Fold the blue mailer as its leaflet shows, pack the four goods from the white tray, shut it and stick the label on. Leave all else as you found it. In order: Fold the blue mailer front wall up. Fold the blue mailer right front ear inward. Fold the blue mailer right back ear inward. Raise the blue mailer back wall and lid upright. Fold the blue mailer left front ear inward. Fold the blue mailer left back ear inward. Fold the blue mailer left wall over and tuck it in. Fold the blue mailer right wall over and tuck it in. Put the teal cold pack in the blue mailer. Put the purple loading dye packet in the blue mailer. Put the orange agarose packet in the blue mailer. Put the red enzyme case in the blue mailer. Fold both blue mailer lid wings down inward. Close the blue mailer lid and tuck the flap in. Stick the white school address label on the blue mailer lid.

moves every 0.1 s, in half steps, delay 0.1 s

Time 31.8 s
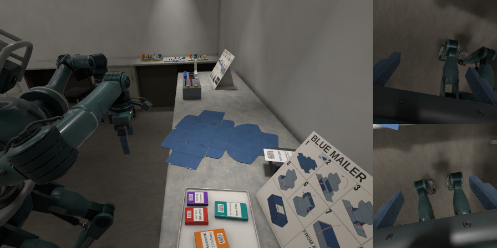C528 R444596397500600501515501401110e432553323 L399595475500600500515500401110e338550519

hold
R500496500 L500496500
R500486500e500486500 L500486500e500486500
R500472500e500472500 L500472500e500472500
R500460500e500462500 L500460500e500460500
R500452500e499456501 L500452500e499456499
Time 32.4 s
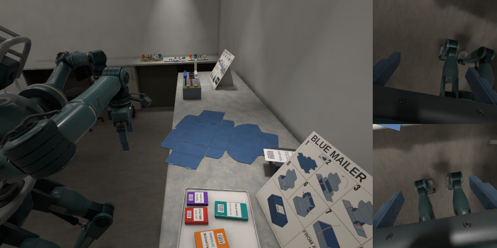C528 R444592397500600501515501401110e432550323 L399591475500600500515500401110e338547519

R500452500e499456501 L500452500e499454499
R500458500e500458500 L500458500e500458500
R500458500e500458500 L500458500e500458500
R500458500e500458500 L500456500e500458500
R499458501e500458500 L500458500e500458500
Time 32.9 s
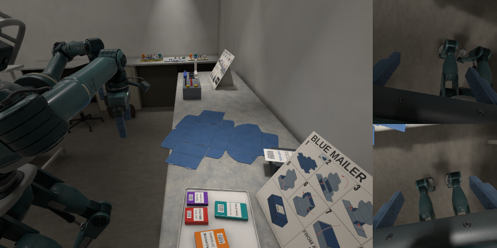C528 R444578397500600501515501401110e432536323 L399577475500600500515500401110e338533519

R500460500e500460500 L500462500e501460501
R500458500e500458500 L500460500e500458500
R500458500e500458500 L500458500e500458500
R500458500e500458500 L500458500e500458500
R500462500e500460500 L500460500e500460500
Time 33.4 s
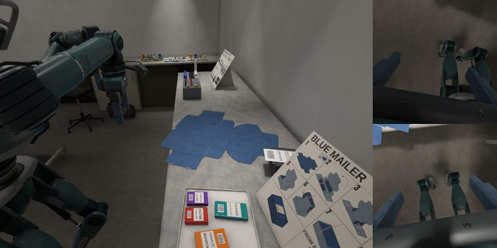C528 R444568397500600501515501401110e432526323 L399567475500600500515500401110e338524519

R500464500e500462500 L500464500e501462501
R500474500e501466499 L500474500e501466504
R500486500 L500486500
hold
L500500500
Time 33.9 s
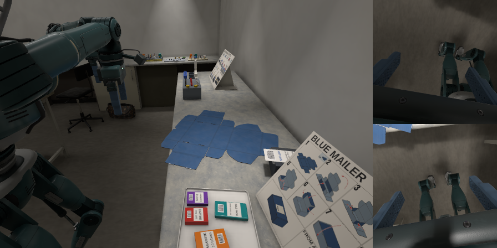C528 R444561397500600501515501401110e432517323 L399560475500600500515500401110e338515519

hold
hold
hold
B500501500
B501503499
B502505497
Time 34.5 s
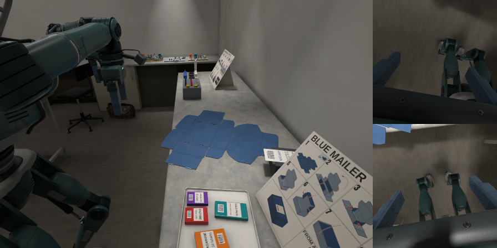C528 R444561397500600501515501401110e432518323 L399560475500600500515500401110e338515519

B502507495
B503510494
B503513494
B504515493
B505517491
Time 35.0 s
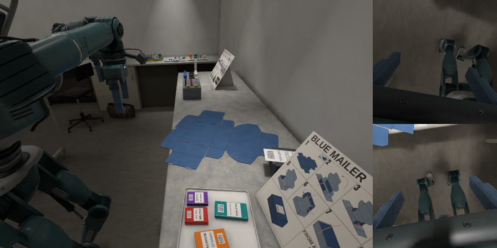C528 R445561400500600501513501401110e432518326 L401560479500600500513500401110e341515524

B506519489
B506521488
B507524487
B507526486
B508527485
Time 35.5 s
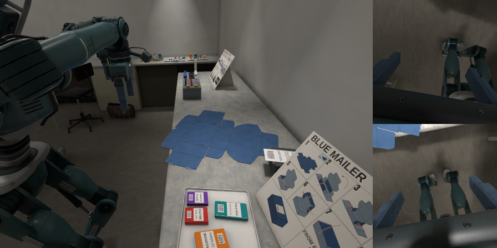C528 R447561409500600501508501400110e430518336 L407560489500600500508500400110e350515538

B509529485
B509531484
B509532483
B510533482
B511535481
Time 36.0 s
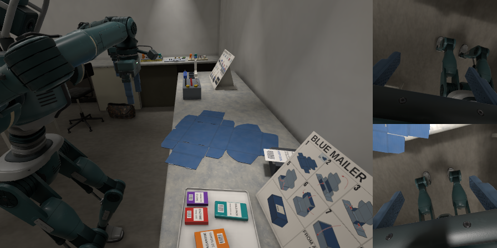C528 R450561418500600501502501400110e430518345 L415560501500600500502500400110e360515551

B511536480
B511537479
B511538480
B512539479
B512539479
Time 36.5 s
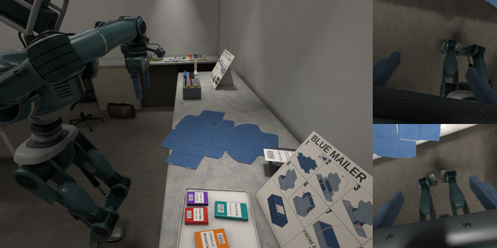C528 R456561430500600501495501400110e430518359 L427560515500600500495500400110e375515569

B512539479
B512540479
B512540478
B512540478
B512540478
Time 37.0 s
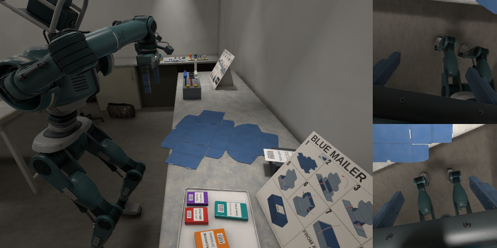C528 R463561443500600501486501401110e431518374 L441560530500600500486500401110e394515588

B512540478
B512539479
B511539480
B511538480
B511537480
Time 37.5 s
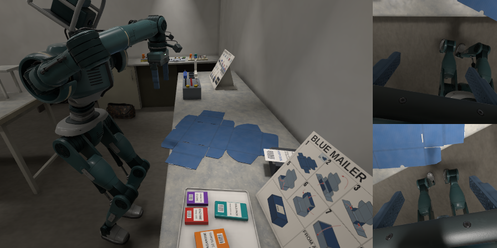C528 R470561455500600501479501402110e433518388 L456560544500600500479500402110e413515605

B511535480
B510535481
B510533482
B509531483
B509530484
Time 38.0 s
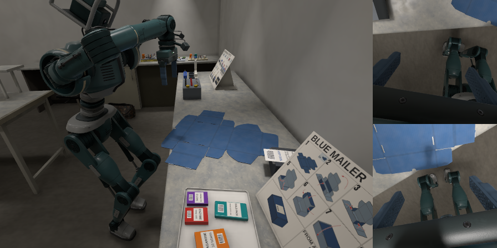C528 R478561465500600500472501404110e436518401 L470560554500600500472500404110e432515619

B508528485
B508527485
B508525486
B507523488
B506521489
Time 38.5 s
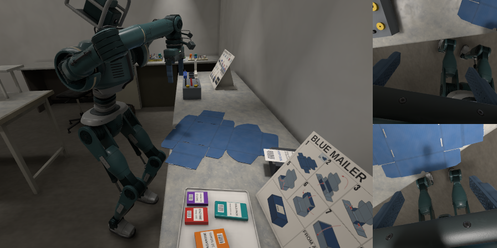C528 R484561472500600501466501406110e439518411 L481560562500600500466500406110e448515629

B505519490
B505516491
B504514493
B503512494
B502509495
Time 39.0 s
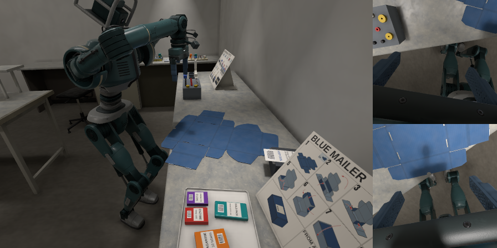C528 R489561476500600501463501407110e441518418 L489560566500600500463500407110e458515635

B502507496
B502504497
B501502499
hold
hold
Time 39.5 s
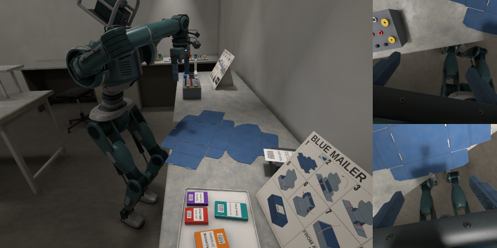C528 R490561478500600501462501407110e442518420 L491560568500600500462500407110e461515636

hold
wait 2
R498502504503502500500
R497504511507502502500
R495506521513504502500e499504496
R491506531520508503500e497504494
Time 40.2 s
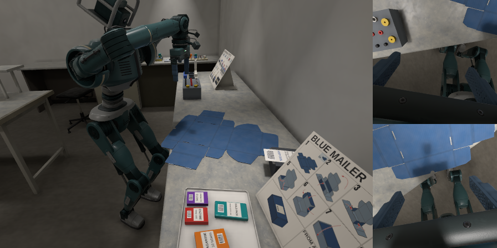C528 R489562479500600504461504408110e442518420 L491560568500600500462500407110e461515636

R488506539524512505500e496506493
R486506549530516508500e497510491
R483504558535520511500e496510490
R480500566541522514500e495514486
R477492572545526518500e495518486
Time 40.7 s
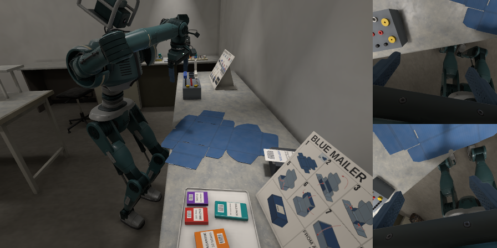C528 R485563494495594535445527421110e441521417 L491560568500600500462500407110e461515636

R477482574548532524500e493520484
R479472576552536528500e492520483
R481460573554540534500e491522481
R487450568556544541500e489524480
R497442561558548549500e489526480
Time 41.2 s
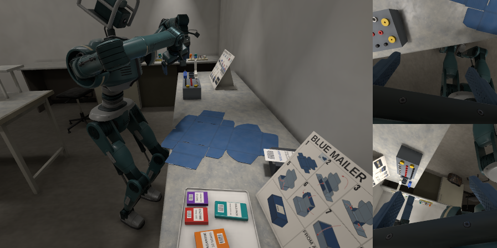C528 R480555512492568573417537457110e439525413 L491560568500600500462500407110e461515636

R509436550560550556500e488524481
R520434536559552562500e486526480
R534436518557554568500e484530477
R547442502558556575500e483528480
R558456486556558579500
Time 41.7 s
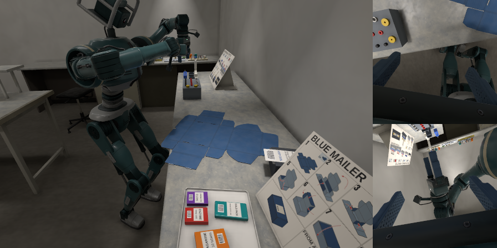C528 R486539522511520597402489513110e436531408 L491560568500600500462500407110e461515636

R567474469555558583500
R569496453553558585500
R569520439553558587500
R564544431550558587500
R553568425545558587500
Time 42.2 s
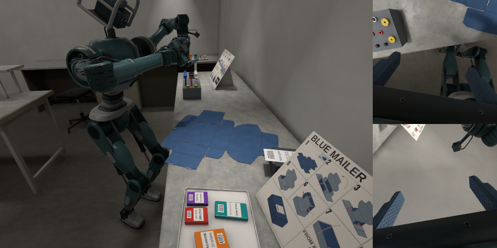C528 R503537510557499582457414529110e431538403 L491560568500600500462500407110e461515636

R537590420541558586500e478526483
R519604418536558584500
R498616419532556583500
R476620423527556580500
R458620427522556575500
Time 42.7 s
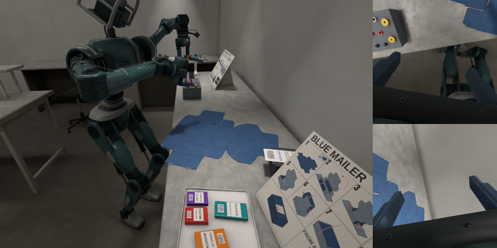C528 R508564489581534547541409494110e425545399 L491560568500600500462500407110e461515637

R443612432515552568500
R431606439510548565500
R423592446504544560500e486518494
R418580452502540554500
R418568454499536548500
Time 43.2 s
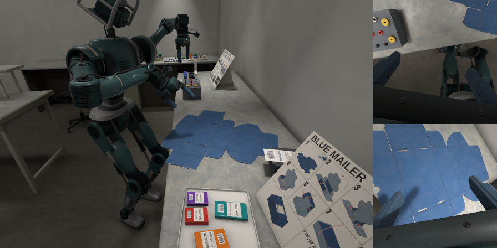C528 R490592472563575519574449457110e419549396 L491560568500600500462500407110e461514637

R420556460498532544500
R427542467495528538500
R436532473494522531500
R447524479494518525500e496512498
R457518483495514521500e496512498
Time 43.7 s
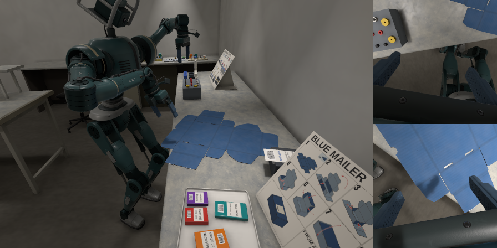C528 R470605463536593503574474438110e415551395 L491560568500600500462500407110e461514637

R471510489497508514500
R485504493498504507500
hold
hold
R500500500
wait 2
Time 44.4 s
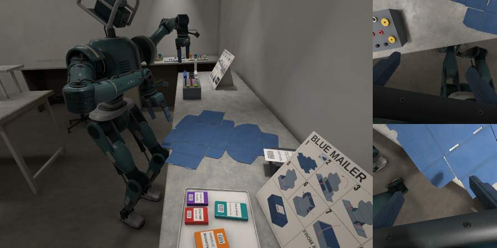C528 R464607460527596499572479434110e414552394 L491560568500600500462500407110e461514637

L499500499499498501500
L497502494494494503500
L495504489490488507500
L492506483484482512500e497514506
L489506477478476518500e494518508
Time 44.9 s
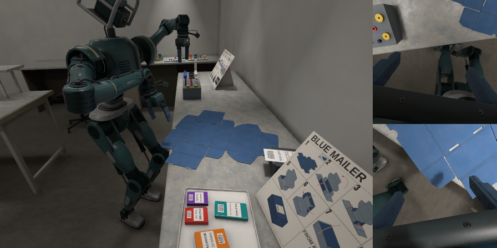C528 R464607461527596499572479434110e414552394 L490560566497600495468494405110e461516637

L487504469473472521500e497524508
L485500461470466526500e498530513
L487494454465458533500e501538513
L490488449462452542500e501540513
L491480445461450549500e501544513
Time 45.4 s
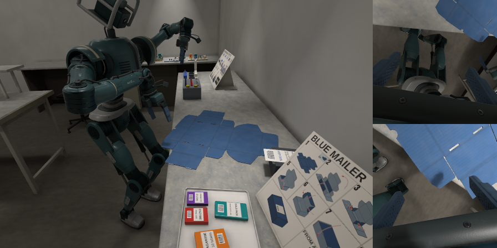C528 R464607460527596499572479434110e414552394 L486560556479591464505464407110e461523640

L496470440459448559500e504548510
L506460439459446567500e507554507
L517450440460444577500e510558504
L527442444460446588500e514564503
L542436449460450600500e518566496
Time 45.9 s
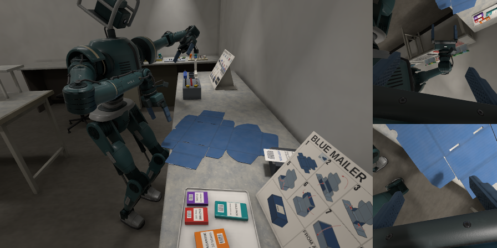C528 R464607460527596499572479434110e414553394 L488550540464549421573461443110e462536642

L558434453462456611500e524568491
L574444459465462622500e526568484
L590454464467472631500e529560481
L601472464470482637500e535560472
L610492459473490645500e539558465
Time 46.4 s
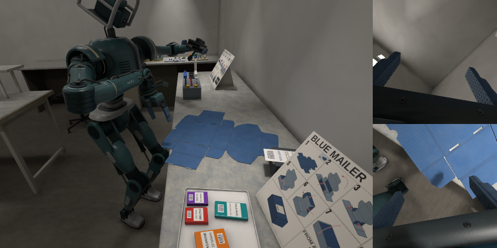C528 R464607461527596499572479434110e414552394 L510534528484479404577559474110e471557637

L611522452477498649500e541554458
L605550441480506650500e542548454
L592576426483510652500e545544446
L574602410488516653500e547536442
L552626395494518653500e549526436
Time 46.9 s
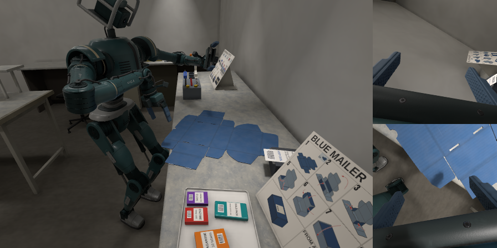C528 R464607461527596499572479434110e414552394 L534546512521466408467586460110e480568627

L524642389501518649500
L500654387511512645500
L484652394524504632500
L474642409536498615500e547488422
L472620433542494590500e544476425
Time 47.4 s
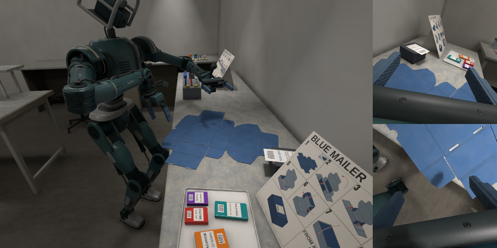C528 R464607460527596499572479434110e414552394 L536585483530513405406489469110e494573607

L473598454547490572500e537474431
L474578473548490556500e530474436
L473564487550488546500e527468438
L472554499549486539500e522466442
L472544508547484535500e518466444
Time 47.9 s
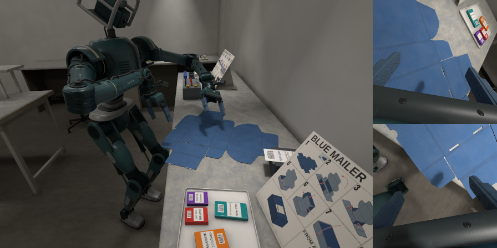C528 R464607461527596499572479434110e414552394 L529609474515565426428456446110e503566588

L470534515547484529500e515466444
L473524521546484525500e512464447
L475516526545484521500e510466449
L478508529542486515500e505470459
L481502529539486512500e504470458
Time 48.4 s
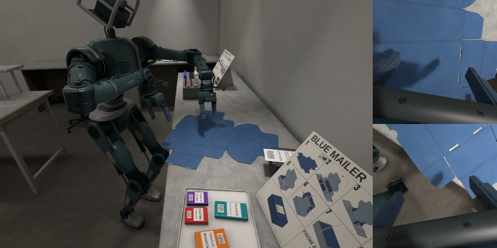C528 R464607460527596499572479434110e414552394 L521616479505592462448469420110e507557574

L485496528534486509500e502470465
L487494527531486506500e501472469
L488492525527488505500e499476476
L491492522523490503500
L494490517518492502500
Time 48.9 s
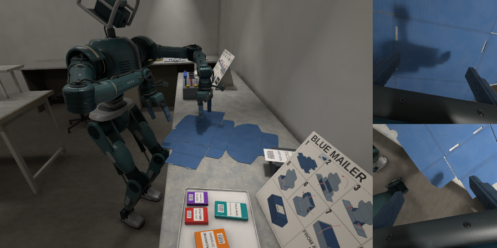C528 R464607460527596499572479434110e414552394 L517614486501600490460491409110e507549565

L495494513514494500500
L497494508510498502500
L498496507506498500500
hold
L500500500500500500500
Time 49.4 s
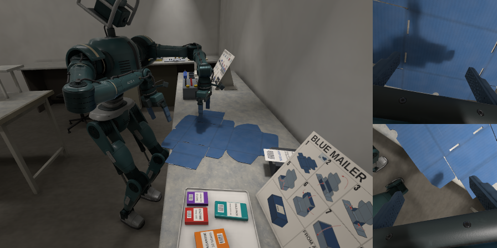C528 R464607461527596499572479434110e414552394 L516613489500600500464500407110e507547562

hold
hold
R494518517493490493460 L496542490
R488538534486480488460 L493582484
R485548542483476485460 L495600489
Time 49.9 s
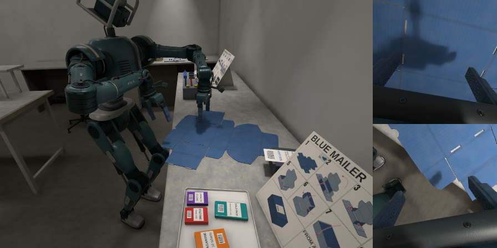C528 R463611464532595496576472441098e418555396 L515622487500600500464500407110e506552560

R486546541485476484460 L500592494
R488552539485478484460 L500566500e493530490
R488564537485478487460 L500536500
R492576530487482490460 L500520500
R498584518492488491460e511548526 L500518500
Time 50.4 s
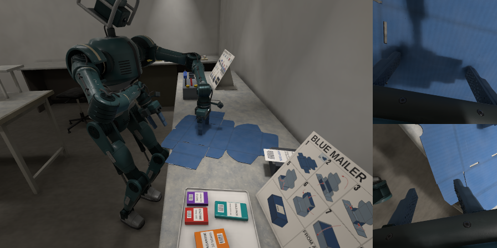C528 R460625473544589491581456461057e426565403 L515637486500600500464500407110e505559557

R503592509496494496460e501542518 L500518500
R504588502500498500460e493538513 L500524500
R504556499501500501465 L500526500
R503520497
hold
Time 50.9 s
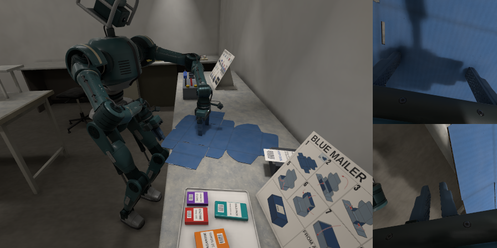C528 R460644475547588490581453465012e427576408 L515637486500600500464500407110e504560557

hold
hold
hold
R504500499
R506500497
hold
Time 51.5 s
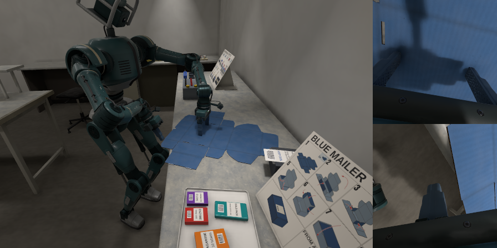C528 R461644475547588491581453465000e426576408 L515637486500600500464500407110e504560557

R503500497500500500500
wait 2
R514500489
R527498482
R529490484
R521480491
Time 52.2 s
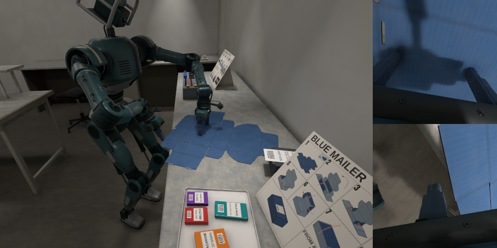C528 R463644473547588490581453465000e426574407 L515637486500600500464500407110e504560557

R516470493
R514466495
R521456491510500499500
R529450489520500500500
R534452487525498503500e465448464
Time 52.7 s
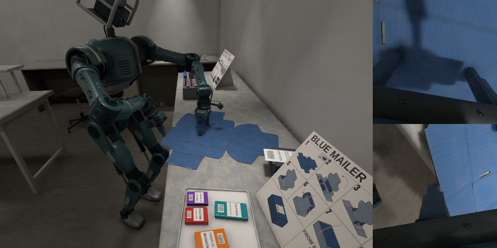C528 R467636471546589493582455464000e425568404 L516637486500600500465500407110e504560556

R540456487530496505500e461448465
R546462484528496509500
R551468481525494512500
R558476477517496509500
R561488474510500504500
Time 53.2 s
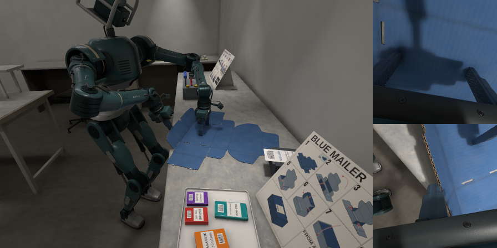C528 R475624468538591517586471458000e417556396 L516637486501600499465500406110e504560556

R560502476503500503500
R560516476
R556530477
R543536484501500501500
R504514510504498510500
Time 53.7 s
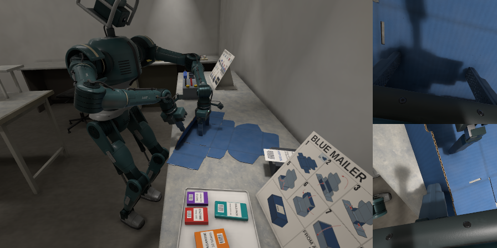C528 R490624463536591522587475458000e421554398 L516637486501600500465500406110e504560556

R465486533505494520500e513484505
R443474533498494518500e508470500
R433480517490496515500e499474496
R428492497483498514500
R430504479481500512500
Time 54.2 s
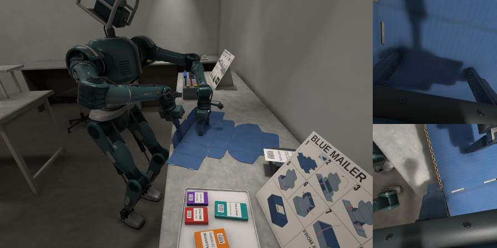C528 R481622467524595522591486461000e423551398 L516637486500600500465500406110e504560556

R441524462483500514500
R459542448485498517500
R484554446491498514500
R510554449494500508500
R531530454
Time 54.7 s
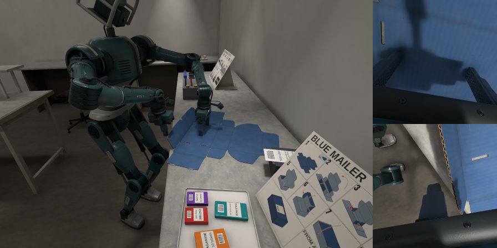C528 R468629457512599508593492464000e418551396 L516637486500600500465500406110e504560556

R545504454501500501500
R557494462506500497500
R564498475510500496500e514496506
R567500494511500495500
R566496511511500495500
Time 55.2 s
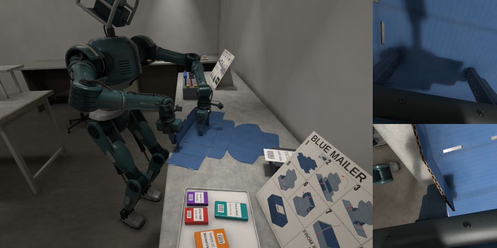C528 R480632447512599512593493463000e419551396 L516637486501600500465500406110e504560556

R559494532513500496500
R550492546511500495500
R534496559511500495500
R514500567513500496500
R494504566513500496500
